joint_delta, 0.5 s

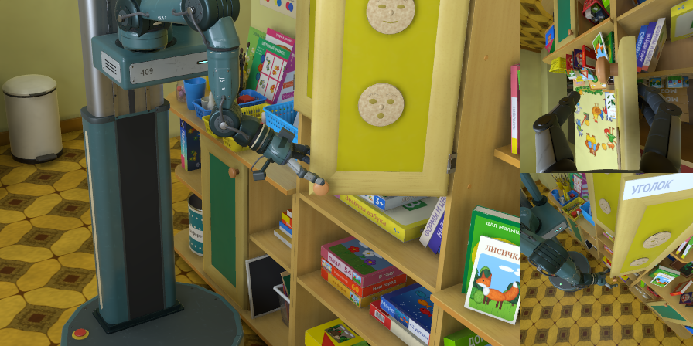R joints 24 -36 67 111 -44 -59 -88, 567 160 945, 50 71 -50, -82 57 0, 70, tips 0 -42 122, 10 42 123, -10 42 123. Torso joints 806. Camera 1859 -772 1704, -77 47 -43, 52 86 1

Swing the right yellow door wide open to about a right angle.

R501588551285310586673499t500499500i500499500m500499500
